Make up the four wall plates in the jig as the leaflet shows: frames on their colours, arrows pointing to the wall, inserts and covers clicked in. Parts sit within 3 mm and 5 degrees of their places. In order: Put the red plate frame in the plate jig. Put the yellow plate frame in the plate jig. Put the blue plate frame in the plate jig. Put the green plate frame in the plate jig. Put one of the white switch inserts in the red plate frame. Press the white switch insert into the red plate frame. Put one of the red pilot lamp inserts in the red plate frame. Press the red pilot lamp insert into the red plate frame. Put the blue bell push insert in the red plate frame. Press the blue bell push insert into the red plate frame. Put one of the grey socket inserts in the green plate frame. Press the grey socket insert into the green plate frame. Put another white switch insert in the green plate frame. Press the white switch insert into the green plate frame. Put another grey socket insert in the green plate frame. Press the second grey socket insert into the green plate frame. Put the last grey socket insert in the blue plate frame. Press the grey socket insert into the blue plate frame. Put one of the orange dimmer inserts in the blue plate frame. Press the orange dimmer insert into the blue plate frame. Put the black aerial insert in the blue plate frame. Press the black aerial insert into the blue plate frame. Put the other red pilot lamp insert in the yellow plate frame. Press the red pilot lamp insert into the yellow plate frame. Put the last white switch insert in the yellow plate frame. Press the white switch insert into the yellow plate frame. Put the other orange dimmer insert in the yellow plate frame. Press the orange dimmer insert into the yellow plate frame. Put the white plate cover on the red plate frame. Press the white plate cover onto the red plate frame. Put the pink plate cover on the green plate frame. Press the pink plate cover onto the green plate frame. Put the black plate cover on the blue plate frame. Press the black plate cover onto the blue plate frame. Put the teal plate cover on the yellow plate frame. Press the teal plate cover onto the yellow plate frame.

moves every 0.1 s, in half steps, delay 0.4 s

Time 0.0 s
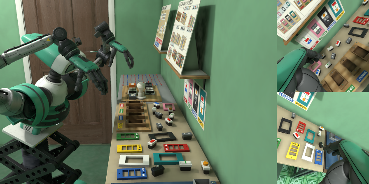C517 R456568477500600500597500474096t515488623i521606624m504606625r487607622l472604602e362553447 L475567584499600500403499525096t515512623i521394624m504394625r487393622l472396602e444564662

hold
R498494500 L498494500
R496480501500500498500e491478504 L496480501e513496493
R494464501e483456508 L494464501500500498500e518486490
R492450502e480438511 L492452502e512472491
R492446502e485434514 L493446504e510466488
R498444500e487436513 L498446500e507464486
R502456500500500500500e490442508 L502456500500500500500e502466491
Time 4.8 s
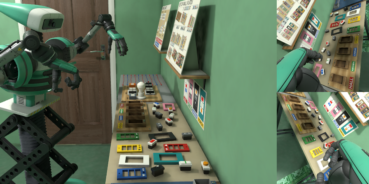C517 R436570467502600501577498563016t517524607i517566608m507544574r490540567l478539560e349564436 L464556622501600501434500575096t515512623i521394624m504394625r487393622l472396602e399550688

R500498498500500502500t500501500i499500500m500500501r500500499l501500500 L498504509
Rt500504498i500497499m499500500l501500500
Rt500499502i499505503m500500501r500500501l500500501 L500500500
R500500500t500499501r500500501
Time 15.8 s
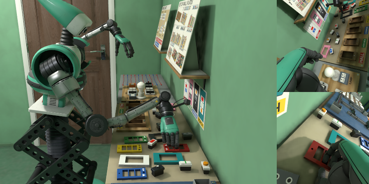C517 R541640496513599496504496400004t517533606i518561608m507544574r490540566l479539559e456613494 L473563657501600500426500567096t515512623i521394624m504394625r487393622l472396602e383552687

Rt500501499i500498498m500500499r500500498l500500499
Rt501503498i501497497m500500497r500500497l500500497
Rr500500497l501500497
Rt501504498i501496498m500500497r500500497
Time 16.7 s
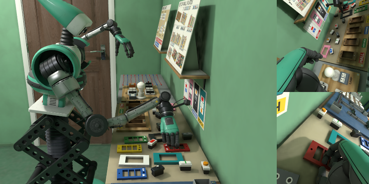C517 R541640496513599496504496400000t518535605i519556607m507544571r490540563l479540557e456613494 L473563657501600500426500567096t515512623i521394624m504394625r487393622l472396602e383552687

R500476502t500505498m500500497r500501498l500501498
R498460506500496500500
R491448520500484500500e497504512
R482442539500468500500t501505498m500501498r499501499l500501499e485516523
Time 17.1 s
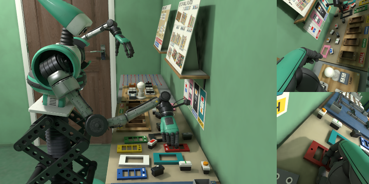C517 R541640496513599496504496400000t518535606i519556608m507544567r490540559l479540554e456613494 L473563657501600500426500567096t515512623i521394624m504394625r487393622l472396602e383552687

R473446563500452500500e475522519
R464456585498436500500
R458472598498422500500r500502499
R455488606498416498500
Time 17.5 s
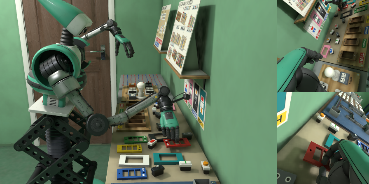C517 R541634497513599497506496400000t517535606i519555608m507544564r491541557l479541552e456613495 L473563657501600500426500567096t515512623i521394624m504394625r487393622l472396602e383552687

R455496610500414498500
R455500612500414500500
R453500612500412500500e477504477
R455500612502412498500e485500477
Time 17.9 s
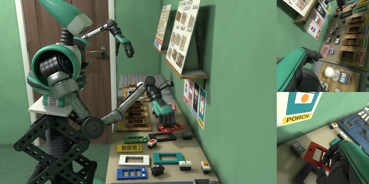C517 R534623515513599502550495414000t518535606i519555608m507545562r490542556l478542551e450617496 L473563657501600500426500567096t515512623i521394624m504394625r487393622l472396602e383552687

R455500610502414498500e493498484
R455502612502414500500e502498492
R455500612502412500500e512494499
R457500612504412498500e522492505
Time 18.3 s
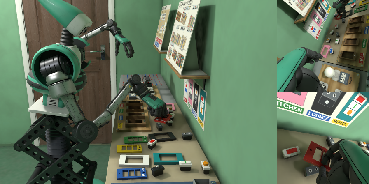C517 R524623538510599509591494459000t518535606i519555608m507545562r490543556l478542551e443620492 L473563657501600500426500567096t515512623i521394624m504394625r487393622l472396602e383552687

R457500612504414498500
R457500612504414500500
R457500614504414500500
R455500616506412500500e562464537
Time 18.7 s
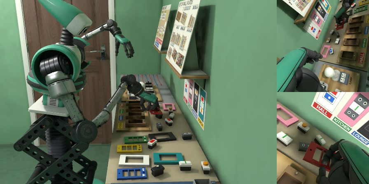C517 R514623562503599513598494521000t518535606i519555608m507545562r490543556l478542551e444619491 L473563657501600500426500567096t515512623i521394624m504394625r487393622l472396602e382551687

R457502612506414500500e579446531
R462508602504422500500e570448545
R468514589504434500500
R475516569504448502500
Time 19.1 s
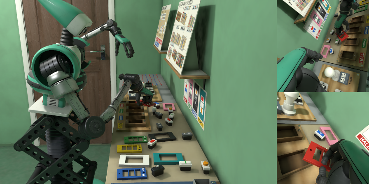C517 R505623585495599514567493574000t518535606i519555608m507545562r490543556l478542551e452616496 L473563657501600500426500567096t515512623i521394624m504394625r487393622l472396602e383552687

R482516545504466502500
R491512522502484500500
R498508508500494500500
hold
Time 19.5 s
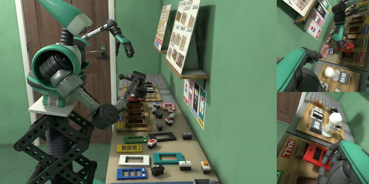C517 R496625606488599511516491598000t518535606i519555608m507545562r490543556l478542551e465607506 L473564657501600500426500567096t515512623i521394624m504394625r487393622l472396602e383552687

hold
hold
R500500500500502500500
R500504500498506500500
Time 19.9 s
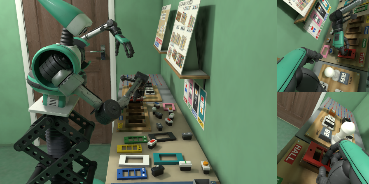C517 R494627613485598510500490600000t518535606i519555608m507545562r490543556l478542551e466605512 L473563657501600500426500567096t515512623i521394624m504394625r487393622l472396602e383552687

R500508500
R500508500
R500508500
R500508500
R500510500
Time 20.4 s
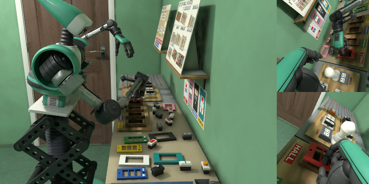C517 R494628613485598509501491600000t518535606i519555608m507545562r490543556l478542551e466605513 L473563657501600500426500567096t515512623i521394624m504394625r487393622l472396602e383552687

R500510500
R500506500
R500502500
hold
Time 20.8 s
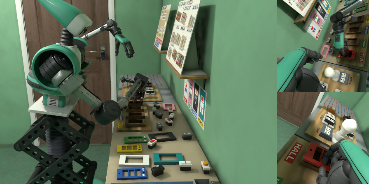C517 R494630613485599509502491600000t518535606i519555608m507545562r490543556l478542551e466606512 L473563657501600500426500567096t515512623i521394624m504394625r487393622l472396602e383552687

hold
Rt502509496i502490494m500500502r500500501l500500501e510488490
Rt503517491i504484488r500499502e531466475
R498498502t503522487i504480484r500500501e547446468
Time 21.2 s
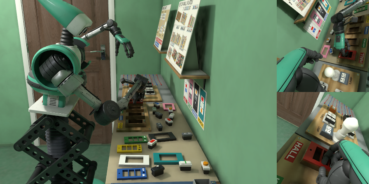C517 R494631613485599509502491600000t518535606i519555608m507545562r490543556l478542551e465606512 L473563657501600500426500567096t515512623i521394624m504394625r487393622l472396602e383552687

Rt503522486m500500499l501500500e549436468
R496500500t504523486i505479484r500501499l501500499e547430472
Re543426480
Rl500500499e539426488
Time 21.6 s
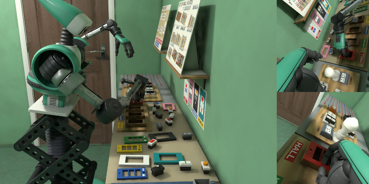C517 R494631613486599509502491600000t518535606i519555608m507545564r490542557l478542552e468603510 L473563657501600500426500567096t515512623i521394624m504394625r487393622l472396602e383552687

R496500502e532424493
Re530420501
Re524422507
Rt504521487i505481485e520426511
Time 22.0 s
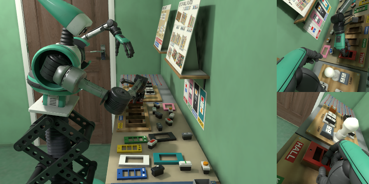C517 R494631613486599509503491600000t517535607i519555608m507545563r490543556l479542551e478589504 L473563657501600500426500567096t515512623i521394624m504394625r487393622l472396602e383552687

R496504500498500500500t502510495i502490494e512448511
R496506500t500499500i500500501e504480508
R496508500i500501500e500498504
Rt500498500i500502500
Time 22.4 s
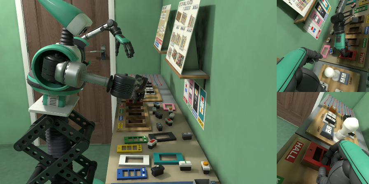C517 R494631613486599509503491600000t517535607i519555609m507545563r490543556l478542551e484572503 L473563657501600500426500567096t515512623i521394624m504394625r487393622l472396602e383551687

R498498500t500497500i500503499
R498488502t500495501i499504500
R500484502t500496500i499508499m500499505r500498503l500498504
R500486500t500499500m500498507r500499503l500499503
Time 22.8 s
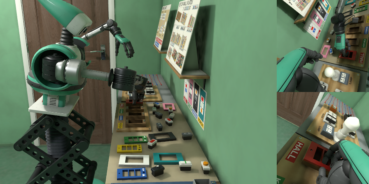C517 R494632613486599509503492600001t517534606i519556609m507545563r490543556l478542551e486565505 L473563657501600500426500567096t515512623i521394624m504394625r487393622l472396602e382551687

R498482492500504500500t500501500m500498507r500498506l501498505
R499476482500512500500i500499500m499500506r500499504l500500503
R500476462498528498500r500500504l500500503
R496484444498542496500m500501503r500500502l500500502e498416452
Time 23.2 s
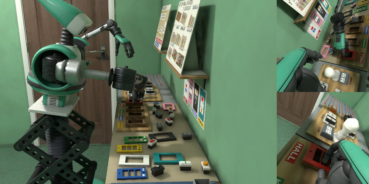C517 R494630613486599508503492600009t517529607i518562608m507544566r490542558l478541553e486565505 L473563657501600500426500567096t515512623i521394624m504394625r487393622l472396602e382551687

R493490432498548496500r500500502e492416450
R491494428496552498500l501500501
R493496428496554498500r500500502l501500501
R495500420496562498500r500499501
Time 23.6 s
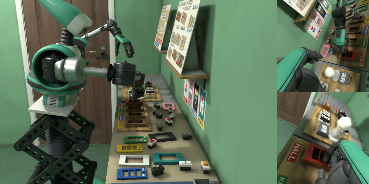C517 R494626607489599509517493598007t517531607i518563608m506543573r490541563l478540557e486559500 L473564657501600500426500567096t515512623i521394624m504394625r487393622l472396602e382551687

R498500404494574496500r500499501l500499501
R497498394492582496500e476524443
R497498392492584498500e480512459
R497500392490584498500e485510471
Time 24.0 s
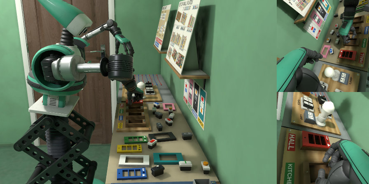C517 R493625592496599511552493585007t517531607i518563608m507544574r490541565l479540559e484550487 L473563657501600500426501567096t515512623i521394624m504394625r487393622l472396602e383552687

R497502390488584499500e489514480
R499502390488584501500e493512486
R499502388488586503500e493514486
R499502388490586504500e489516484
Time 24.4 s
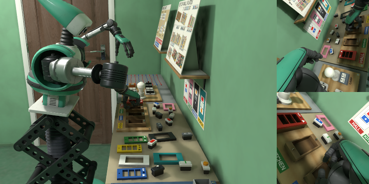C517 R492624570504600508590493543007t517531607i518563608m507544574r490540566l479539559e479555474 L473563657501600500426500567096t515512623i521394624m504394625r487393622l472396602e383552687

R499500388490584504500e483518477
R499500388490584506500e483502477
R497502388490584508500e487468479
R499502388492586508500e483452475
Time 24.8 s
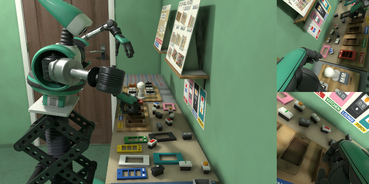C517 R491624547506600499599494485007t517531607i518563608m507544574r490540566l479539559e476558469 L473564657501600500426500567096t515512623i521394624m504394625r487393622l472396602e383552687

R501502386492586510500e472468463
R499508390494582510500e466480460
R499520394496578510500e464494462
R498532410498566508500e467506469
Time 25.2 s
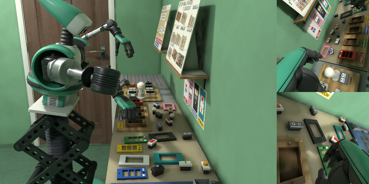C517 R490624524501600493573495432007t517531607i518563608m507544574r490540566l479539559e472556464 L473563657501600500426500567096t515512623i521394624m504394625r487393622l472396602e382551687

R499540432498550506500e475516475
R498538458498532504500
R499526480498516502500
R498514492500506502500
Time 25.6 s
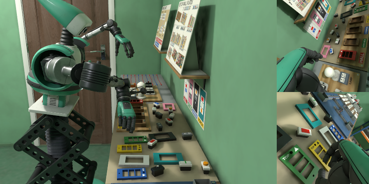C517 R490627502491599493525496403007t517531607i518563608m507544574r490540566l479539559e465551455 L473563657501600500426500567096t515512623i521394624m504394625r487393622l472396602e382551687

R500506498
hold
hold
hold
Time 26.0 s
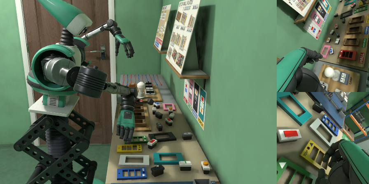C517 R489633494488599495505495400007t517531607i518563608m507544574r490540566l479539559e461554452 L473563657501600500426500567096t515512623i521394624m504394625r487393622l472396602e383552687

R502500500
R504504498
R506506496
R506508496
R504510498
R500510500
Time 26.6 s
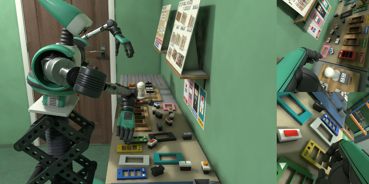C517 R490634494487599495505496400007t517531607i518563608m507544574r490540566l479539559e461555452 L473563657501600500426500567096t515512623i521394624m504394625r487393622l472396602e383552687

R498510500
R500512500
R500512500
R500500500t501500500
